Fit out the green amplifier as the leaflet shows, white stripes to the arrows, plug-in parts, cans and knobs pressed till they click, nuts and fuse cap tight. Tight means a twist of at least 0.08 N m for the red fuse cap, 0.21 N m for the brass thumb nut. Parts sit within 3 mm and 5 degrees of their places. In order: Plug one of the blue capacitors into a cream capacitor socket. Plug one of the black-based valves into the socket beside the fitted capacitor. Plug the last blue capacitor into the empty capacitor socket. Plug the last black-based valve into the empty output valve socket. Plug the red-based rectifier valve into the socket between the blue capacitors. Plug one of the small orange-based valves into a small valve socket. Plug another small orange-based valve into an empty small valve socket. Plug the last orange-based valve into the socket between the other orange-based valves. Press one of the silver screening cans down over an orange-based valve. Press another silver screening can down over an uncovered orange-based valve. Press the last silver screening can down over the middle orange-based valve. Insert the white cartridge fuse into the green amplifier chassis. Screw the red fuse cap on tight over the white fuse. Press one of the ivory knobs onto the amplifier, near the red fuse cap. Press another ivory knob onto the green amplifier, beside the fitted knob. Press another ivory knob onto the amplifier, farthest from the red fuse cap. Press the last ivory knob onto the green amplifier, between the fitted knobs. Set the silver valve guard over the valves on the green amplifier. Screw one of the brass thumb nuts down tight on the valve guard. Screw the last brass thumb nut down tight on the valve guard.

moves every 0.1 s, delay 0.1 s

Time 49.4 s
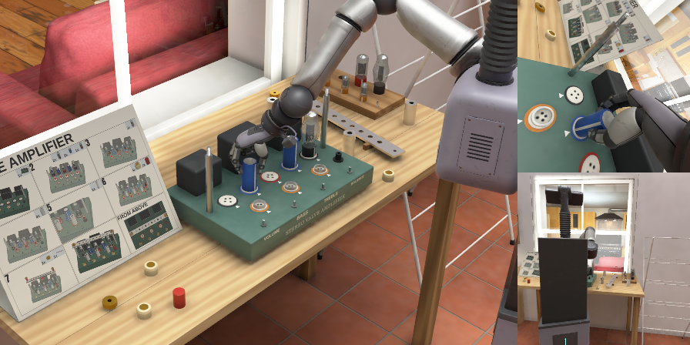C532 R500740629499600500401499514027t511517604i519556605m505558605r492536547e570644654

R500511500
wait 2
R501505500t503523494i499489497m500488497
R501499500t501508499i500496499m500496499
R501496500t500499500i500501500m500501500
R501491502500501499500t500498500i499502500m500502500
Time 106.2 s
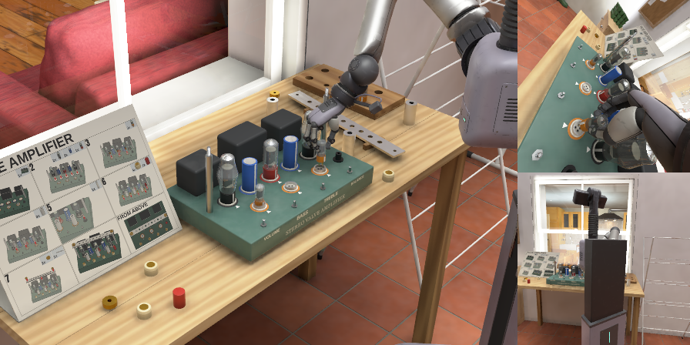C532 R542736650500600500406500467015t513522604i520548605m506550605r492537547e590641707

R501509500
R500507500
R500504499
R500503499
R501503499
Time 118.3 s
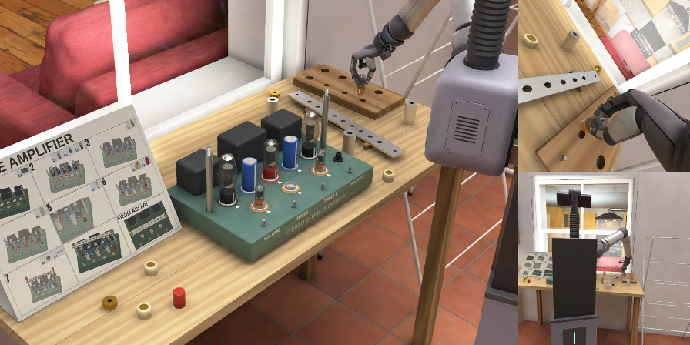C532 R576743754500600500417500555014t513524604i520550605m505550605r491536547e617644697

B516543500
B512531499
B505515500
R503501502
hold
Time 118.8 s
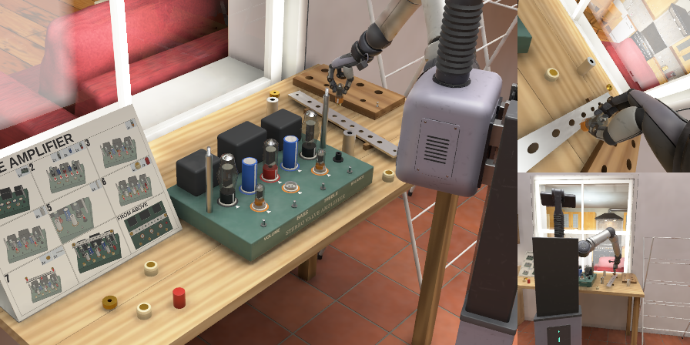C532 R561743738501600500417500555014t513524604i520550605m505550605r491536547e603644683

hold
hold
hold
hold
hold
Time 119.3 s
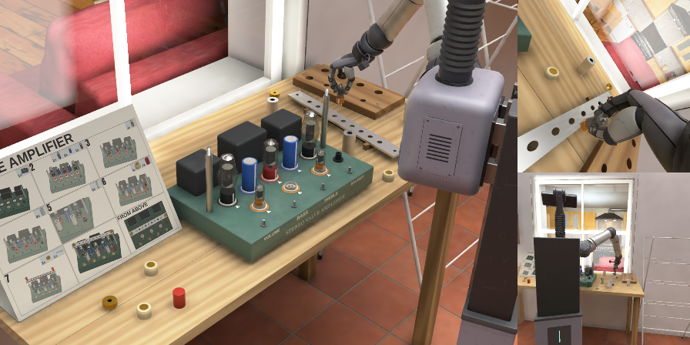C532 R562743739500600500417500555014t513524604i520550605m505550605r491536547e603644683

R498498498500499500500
R494495496500497500500
R483489490500493500500t500515496
R473483484500489500500
R461477475500484500500
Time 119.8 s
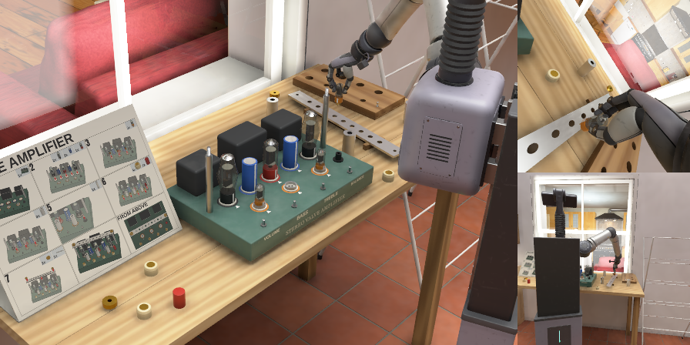C532 R560742738500600500415500553014t513524604i520550605m505550605r491536547e602643682

R453473466500480500500
R450471458500478500500
R452470452500476500500
R456470446500476500500e479476477
R460470442500475500500e481475475
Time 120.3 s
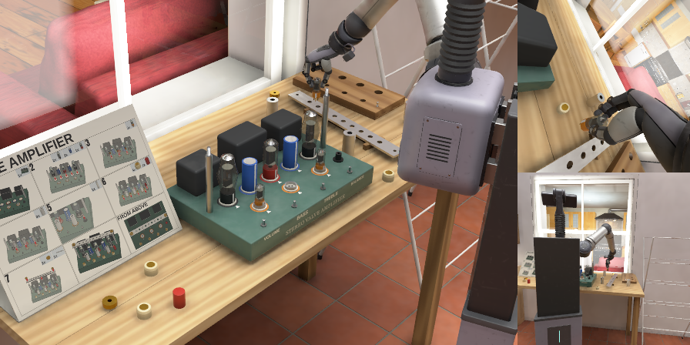C532 R540731723500600500403500525014t512523604i520550605m505550605r491536547e592634675

R465470437500475500500e485474472
R469470432500475500500
R474470427499475500500
R478470423499476500500
R484473418499476500500
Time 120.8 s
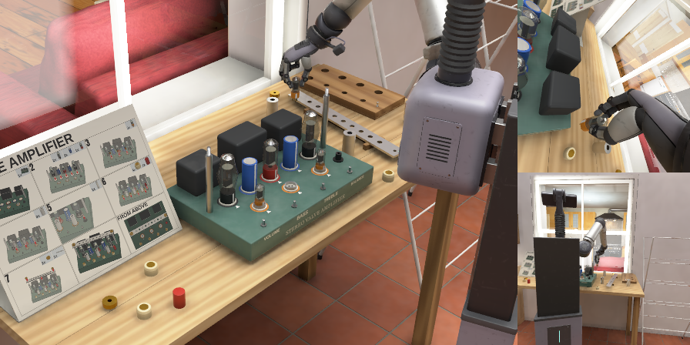C532 R526719697500600501401500490014t512523604i520550605m505550605r491536547e588623663

R488477413500475500500e502476466
R493485408500475500500e503480469
R497495404500475500500e502485475
R502511402499476500500
R506526404499477500500
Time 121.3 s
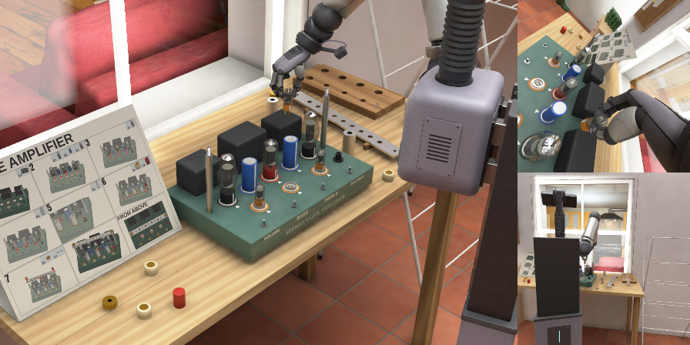C532 R522712664500600501408500460014t512523604i520550605m505550605r491536547e589616652

R508539417499481500500
R507546434499485500500
R505547457
R503544476500495500500
R502533490
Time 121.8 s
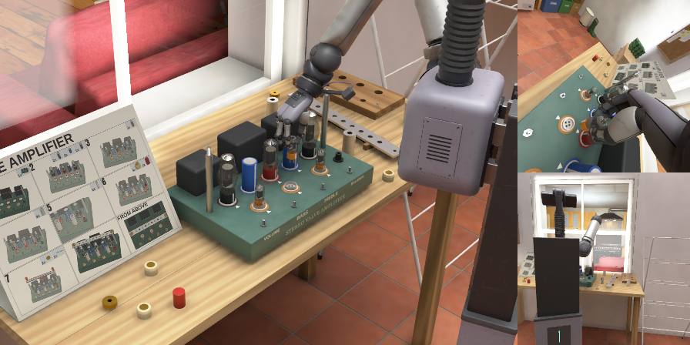C532 R524726633500600500422501438014t512523604i520550605m505550605r491536547e584624662

R501521496t502516495
hold
hold
hold
hold
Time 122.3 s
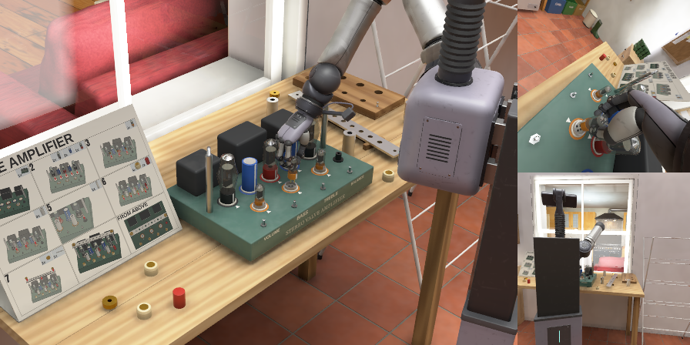C532 R525736630500600501423501436014t512524604i520550605m505550605r491536547e581634671

R500500500
hold
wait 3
R499503500500501500500
R499506500
R499508500
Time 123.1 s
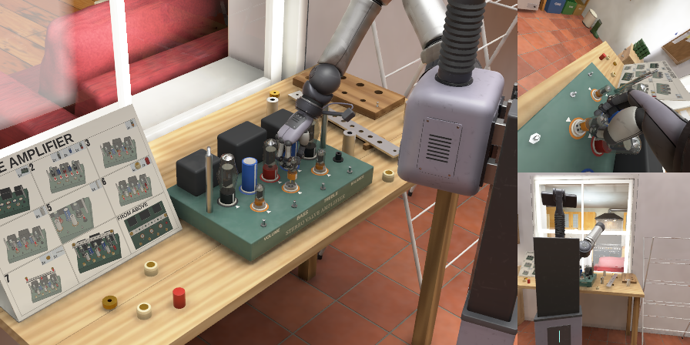C532 R525736631500600500422500437014t512524604i520550605m505550605r491536547e581635672

R500509500500501500500
R500507500
R500506499
R500504499
R500504498
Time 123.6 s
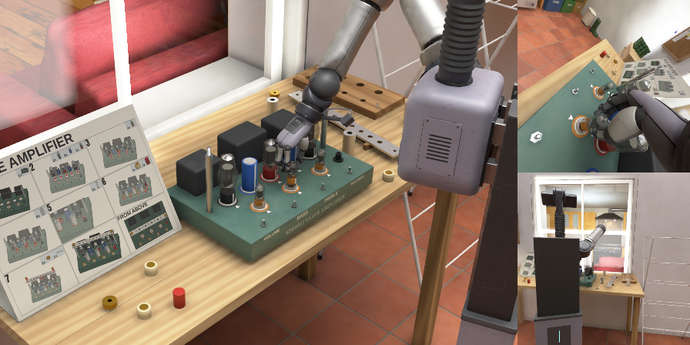C532 R525740631500600500422500438014t512524604i520550605m505550605r491536547e580639674

R500504499t503515496i498491497
hold
hold
hold
R500502499t502519494i499490496m500492496
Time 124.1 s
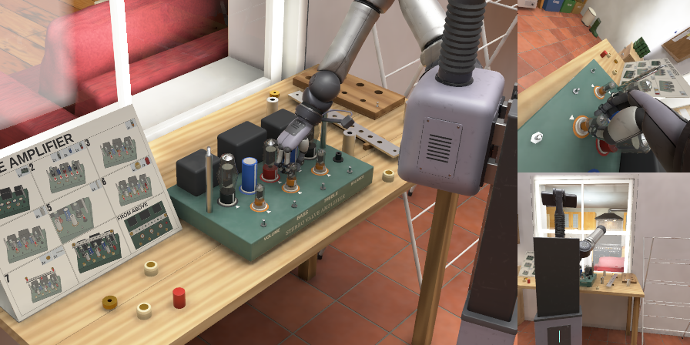C532 R525740631500600500422500438014t513523604i519550605m504549605r491536547e580640675

R499505499t503524491i498488495m500490495
R499507500t503525490i498487495m500489495
R499508500
R500508500
R500508500t502524491
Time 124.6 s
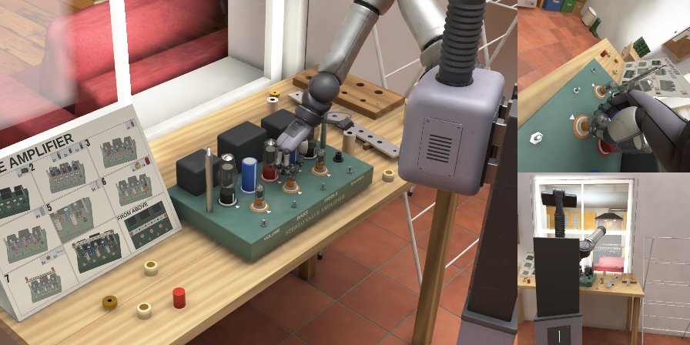C532 R524741631500600500422500438013t513524604i520549605m505550605r491536547e580641676

R500508500
R500509500
R500509500
R500509500
R500510501
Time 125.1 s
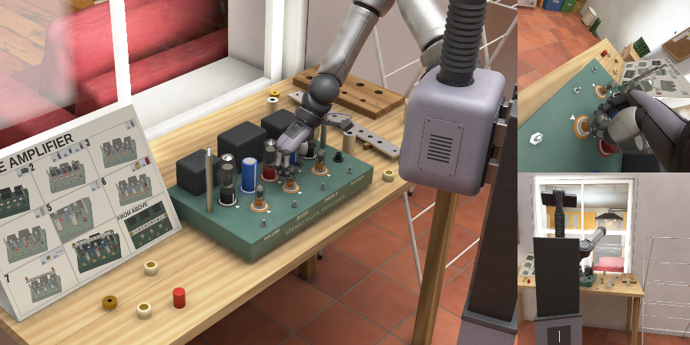C532 R524742631500600500422500438013t513524604i520549605m505550605r491536547e579642676

R500508500
R501508500
R501509500
R501510500
hold
